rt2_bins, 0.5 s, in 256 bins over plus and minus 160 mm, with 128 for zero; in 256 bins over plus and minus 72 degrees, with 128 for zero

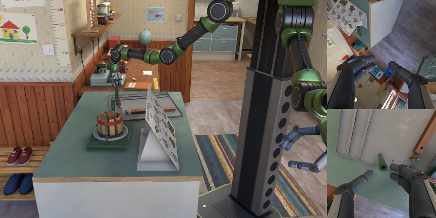R 475 -756 158, -1 7 -100, -15 99 7, 36, tips 0 -27 145, 12 26 147, -12 26 147. L 574 635 395, 38 -66 -64, 30 75 -59, 30, tips 0 24 145, 12 -23 147, -12 -23 147. Base. Camera 1191 1014 790, -49 -78 -39, -85 52 2

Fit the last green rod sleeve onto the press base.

0 125 129 109 127 128 127 218 128 134 128 128 123 128 128 121 128 128 128 128 128 128 128 195 128 128 128 128 128 128 128 128 128 128 128 128
